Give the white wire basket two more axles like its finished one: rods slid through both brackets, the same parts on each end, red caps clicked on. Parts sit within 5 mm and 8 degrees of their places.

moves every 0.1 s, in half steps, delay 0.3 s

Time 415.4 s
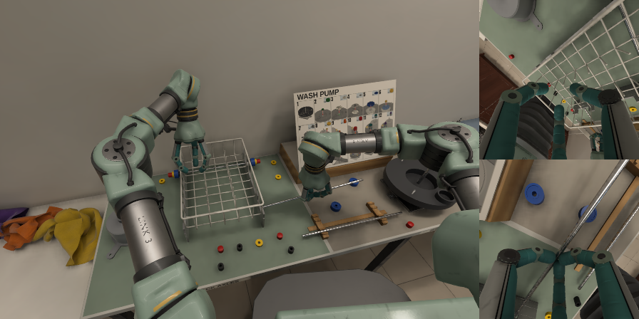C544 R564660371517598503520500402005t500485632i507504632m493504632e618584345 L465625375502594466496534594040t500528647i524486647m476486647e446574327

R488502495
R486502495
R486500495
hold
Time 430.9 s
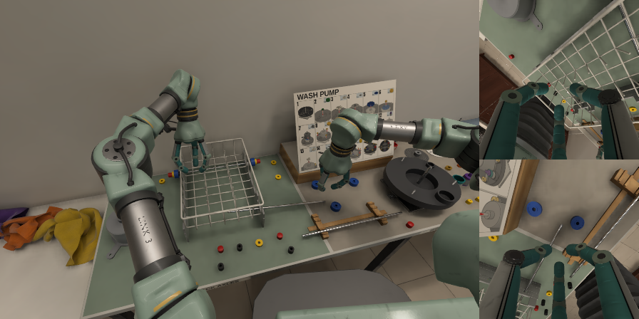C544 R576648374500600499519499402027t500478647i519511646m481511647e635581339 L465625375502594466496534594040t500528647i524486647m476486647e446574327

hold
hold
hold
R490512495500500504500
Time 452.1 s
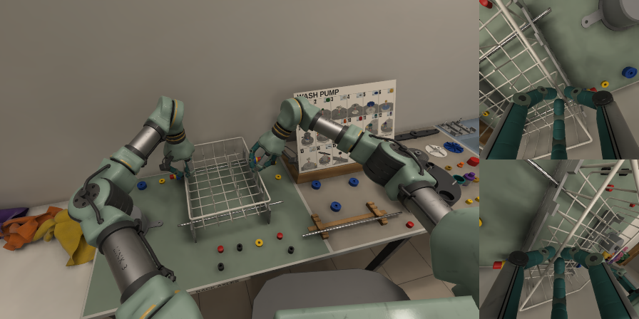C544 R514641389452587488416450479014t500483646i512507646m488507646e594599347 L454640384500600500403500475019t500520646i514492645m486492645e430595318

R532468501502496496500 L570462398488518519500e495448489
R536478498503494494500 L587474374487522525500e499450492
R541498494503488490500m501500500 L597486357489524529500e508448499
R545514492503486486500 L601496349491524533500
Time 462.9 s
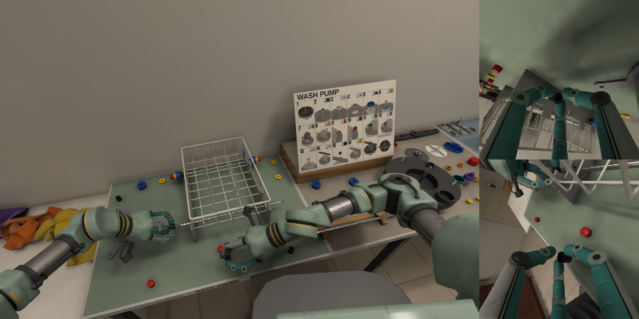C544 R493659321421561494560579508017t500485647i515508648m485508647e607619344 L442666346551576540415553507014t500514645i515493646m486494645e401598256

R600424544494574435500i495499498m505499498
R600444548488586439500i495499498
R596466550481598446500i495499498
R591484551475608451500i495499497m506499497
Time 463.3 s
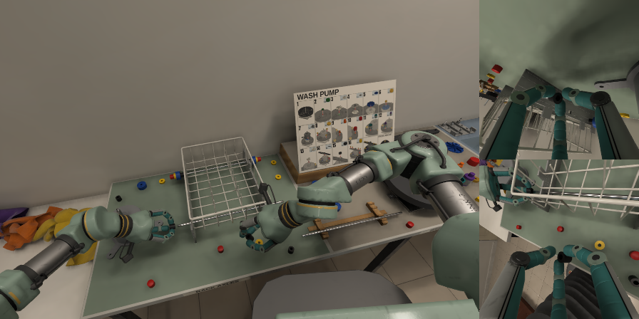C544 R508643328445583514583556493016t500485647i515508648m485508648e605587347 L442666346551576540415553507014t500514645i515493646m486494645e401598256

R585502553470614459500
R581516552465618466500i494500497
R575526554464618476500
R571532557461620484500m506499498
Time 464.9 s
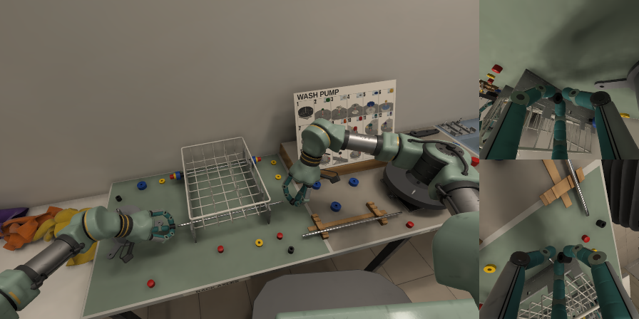C544 R547656365480596481423473443016t500485647i514508647m486508647e621598344 L442666346551576540415553507014t500514645i515493646m486494645e401598256

R499526508502520504500i491498496m509499497
R500514502
hold
Ri491499496
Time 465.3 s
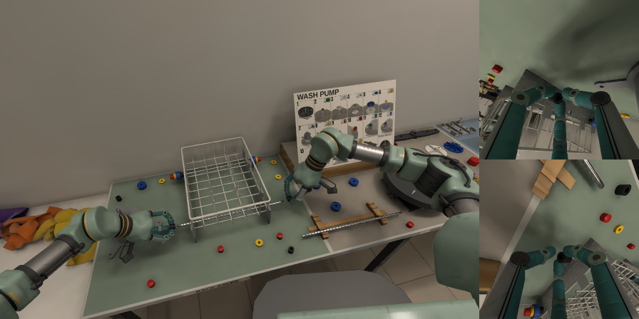C544 R547663372468594490410467474015t500485647i514508647m486507647e627608342 L442666346551576540415553507014t500514645i515493646m486494645e401598256

Rm510499496
Ri490499496
R500498496500500502500 L502496498500502498500
R498498496494500520500 L502496498501508494500
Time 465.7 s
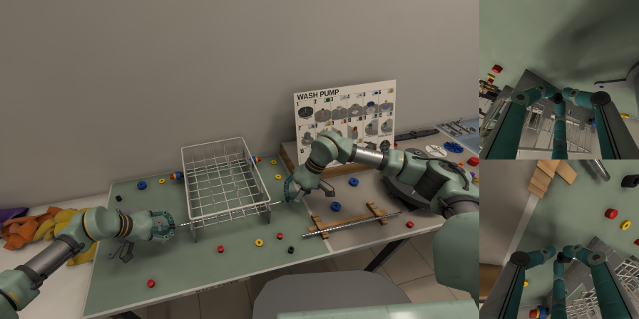C544 R547665372467594492409466477015t500485647i514507647m486507647e627610342 L442666346551576540415553507014t500514645i515493646m486494645e401598256

R495500493490502535500m511499496 L502494498501514492500
R493500493490502535500 L498494498501512492500
R488498495495502526500 L494494495
R486496495 L488496495500504498500
R483496492i490500496 L485498492
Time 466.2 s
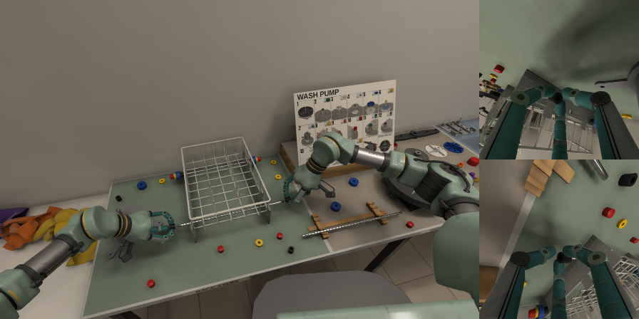C544 R546665372460591490411459478015t500485647i514507647m486508647e629612340 L442666346554575539417555509014t500514645i515493646m486494645e401598257

R483498492m511499495 L482498494
R485498492500500500500i489500496m512499495 L486496495
R494498495 L494496497
R504500498500500496500 L504496498
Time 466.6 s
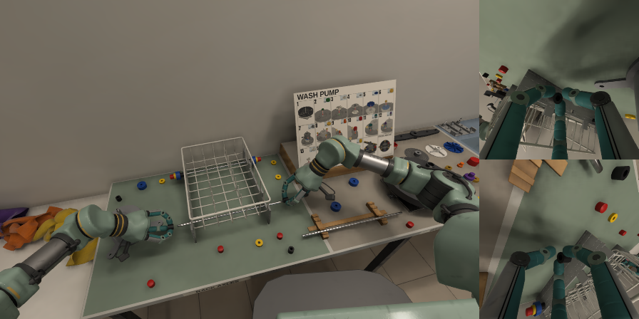C544 R544665371451586488416449480015t500485647i514507647m486508647e631617339 L440665346557574537418557512014t500514645i515493646m486494645e401599257

R510498499504500480500
R510496501509500467500
R506494499509500467500
hold
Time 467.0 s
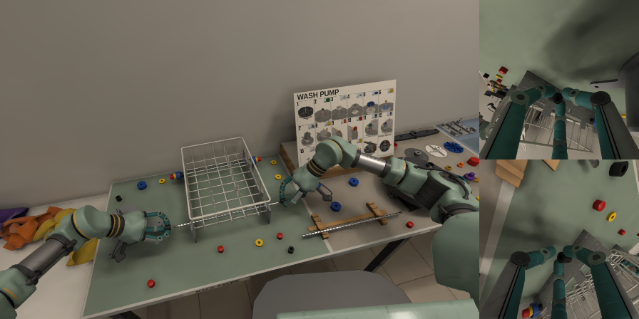C544 R542665371451586488416449480015t500485647i514508647m486508647e630617339 L439665346557574537419557512014t500514645i515493646m486494645e401599257

Ri488499495
hold
Rm512498495
Ri487499495
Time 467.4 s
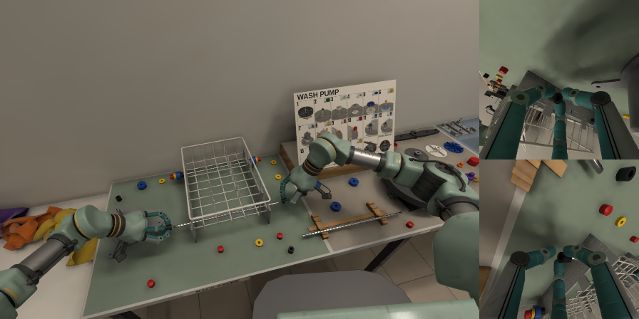C544 R543665371465593492409464478015t500485647i514508647m486508647e626611342 L439665346557574537419557512014t500514645i515493646m486494645e401599257

hold
hold
R496498498500498500500 L504498498
R492498497498496500500m513498495 L508498499502498500500
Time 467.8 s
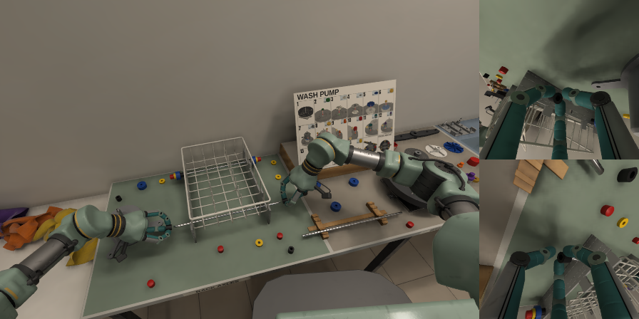C544 R543665371466594492409465478015t500485647i514508647m486508647e626610342 L439665346557574537418557512014t500514645i515493646m486494645e401599257

R490498497 L512498499
R490498497 L512498501
R492498497500498500500i486499495 L510498499
L508498499
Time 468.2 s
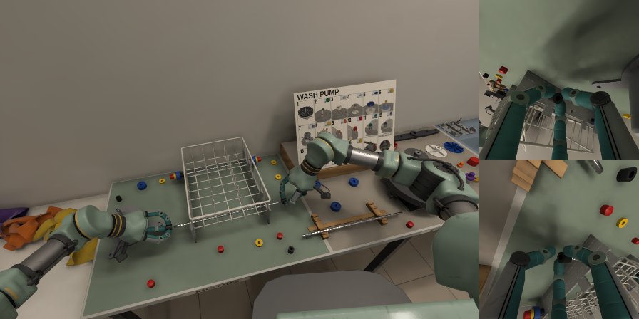C544 R542665371466594491409465477015t500485647i514508647m486508647e625610342 L440665346557574537418557512014t500514645i515493646m486494645e401599257

R498500498i486498494 L506500499
Rm513498494
R500502496 L504500498
R500502496500500502500 L504500498500500498500
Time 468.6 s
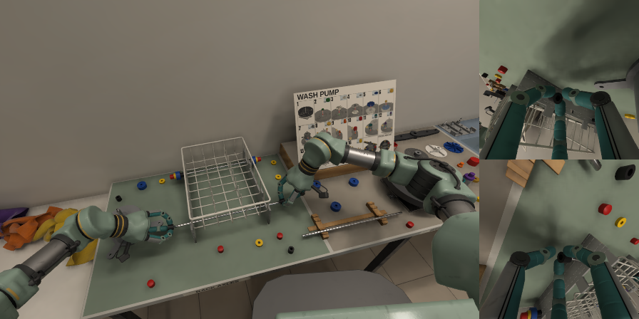C544 R541665371466594491409465476015t500485647i514508647m486508647e623610343 L441666346556573538418557512014t500514645i515493646m486494645e401599257

R500502496497500510500 L506502499501500490500
R498502498496500518500i486498493 L506504499504500480500
R498504498493500525500m514498494 L508504499507500475500
R494504497493500529500i486498493 L510502501507500473500
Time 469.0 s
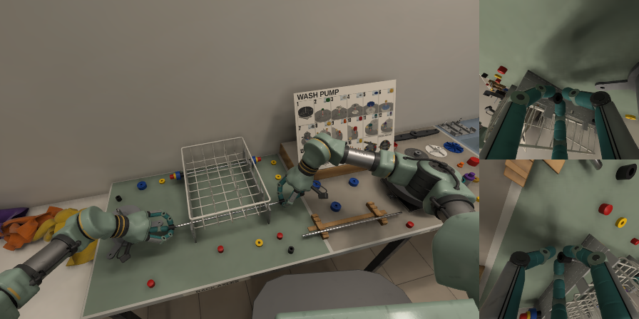C544 R541666371466594491409465476015t500485647i514508647m486508647e623611343 L441666346557573538418557512014t500514645i515493646m486494645e401599257

R490502495 L516500504506500479500
R485500492 L520498504
R481498492499500506500i485498494 L524498504
R479498492 L522498502
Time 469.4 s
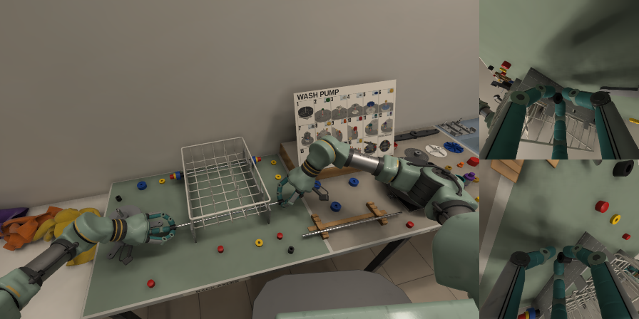C544 R539666371454588487415453478015t500485647i514508647m486508647e626615341 L443667346566564539427567514014t500514645i515493646m486494645e401600258

Rm514498493 L518498502
R492498495
Ri485498493
Rm514498494
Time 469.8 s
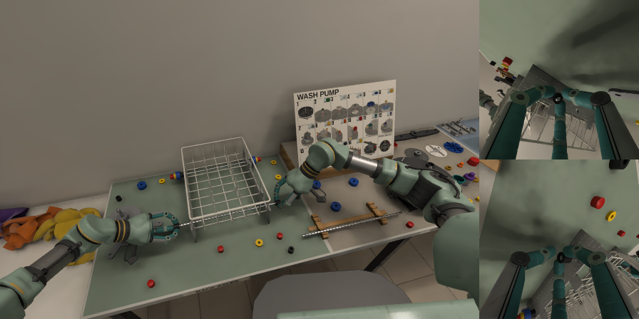C544 R537666370451586487417449478015t500485647i514508647m486508647e626618340 L445667347568561540429569515014t500514645i515493646m486494645e401601259

hold
hold
Rt500492500i492502494m508503495 Lt500501500i496501498m504500499
R500498498i493503495m507503495 L502496498t500505501i500498499m499497500
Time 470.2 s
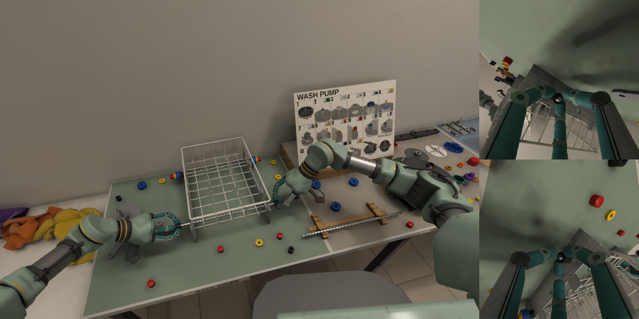C544 R536666370451586487417449478015t500485647i514508647m486508646e625618340 L446667347568561540429569515014t500514645i515493646m486494645e401601259

Ri494503495m506504495 L498494498t500510502i506495501m494494501
Ri495502496m505502496 L490488495t500510502i507494501m493493501
R506494499i496502497m504501497 L484474494497502506500i506496501m493495501
R514490499i496501498m503501498 L482458494495506512500m496498500
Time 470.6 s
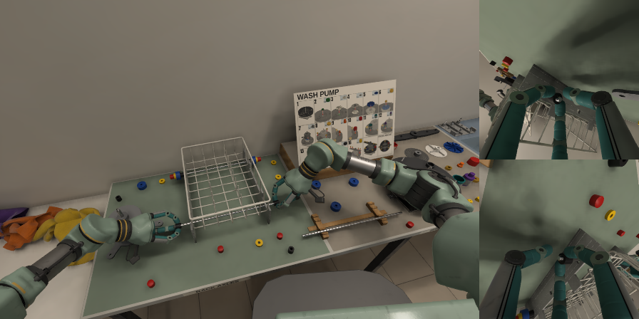C544 R535667370451586487417449478022t500478647i514510645m486510645e625618341 L446667347568561540429569515018t500517645i515492645m485493646e401601259

R530484501i497501499m502501499 L494432497490514521500m499499500
R544478504500498498500i498501500m501500500 L506410501487520533500
R560476504500496496500i499500501m501500501 L521388506484526545500
R572474501501492494500i505499503m496499503 L533378509483532553500
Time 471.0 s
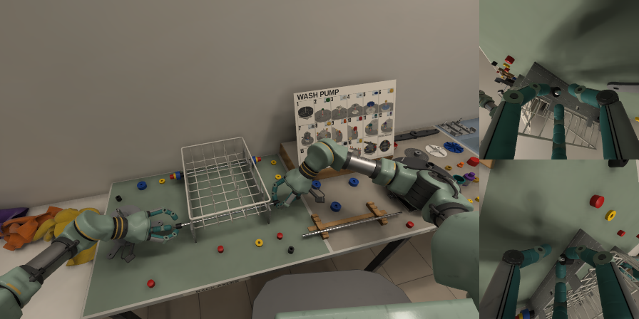C544 R536667370451586487417449478024t500477647i515512644m485512644e625618340 L444665347567563539428568515035t500525647i522487647m478487646e401600258

R582472500503490492500i506499503m495499503e528480497 L547380515489540555500e517462594
R589470499503488490500i505499502e547462489 L561392516495548554500e527454609
R594470501503488488500m497500501 L580408520501560548500
R600474506505488486500 L598424522506570543500
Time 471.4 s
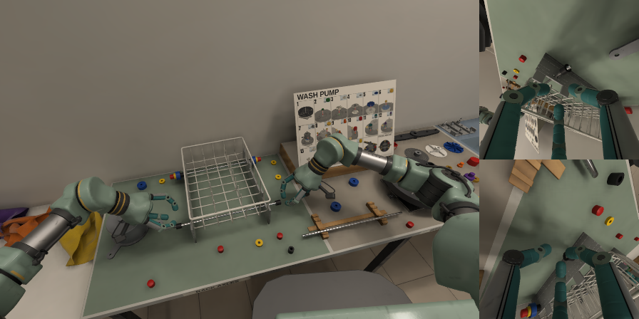C544 R545663370453587486416451476026t500477647i516512645m484512645e630615339 L447648347556580523417552521035t500526647i522487647m478487646e401597263

R603476512505486486500m499500500 L612440523510578537500
R607480519506486484500 L622454524513582531500
R608484525506484484500 L626468525516584524500
R610488527508486485500 L630476523516586518500
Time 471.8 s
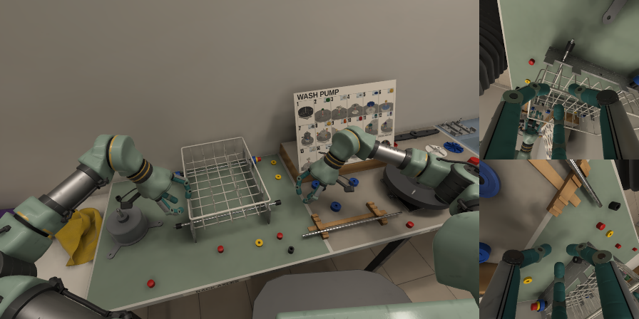C544 R560659371460590485415457469029t500477647i519511647m481512647e639609337 L459634351538592509418529549035t500526647i522487647m478487646e405590279

R609488531508486485500 L632482525517586514500
R610490529508486485500 L634488523517586510500e586468605
R607488531508486485500 L634492525518586506500e591472599
R608486529508486485500 L634496525518586502500e593476592
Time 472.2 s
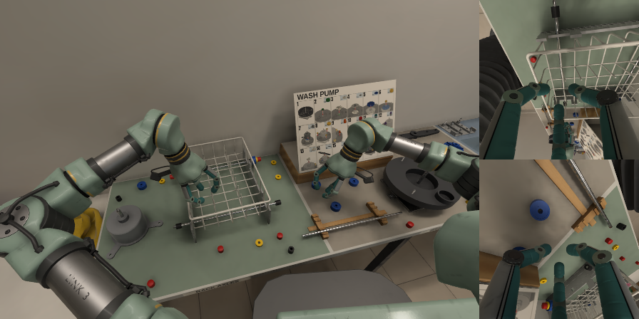C544 R576657375468594485415465461029t500477647i519511647m481511647e645603335 L477629355527596501445514582035t500526647i522487647m478487646e415583298

R600484526507486487500 L634500525518586500500
R592484523507488489500 L634506523520586500500
R580486520507488491500 L633510521522584498500
R571486517505490490500 L633514521524584496500
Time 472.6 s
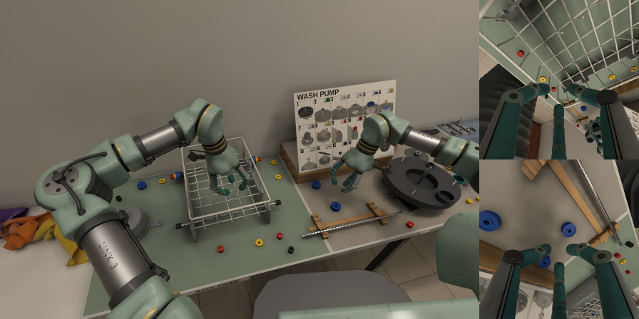C544 R591656380476596487415472454029t500477647i519511647m481511647e650597332 L496629358524597499482506598035t500526647i522487647m478487646e428578313

R559488514505492492500 L631518521527582493500
R549488511503492494500 L631522519527580489500
R539490508503494494500 L629528517530578485500
R530490505 L627534517530576481500
